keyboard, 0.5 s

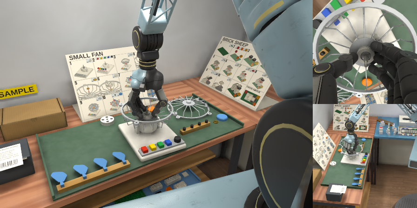R -27 453 807, 0 100 1, -98 0 20, 34, tips 0 -27 176, 30 20 176, 0 30 178, -30 20 176. Camera 566, 1 46 89, 100 -1 0

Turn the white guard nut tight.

> e55 x15
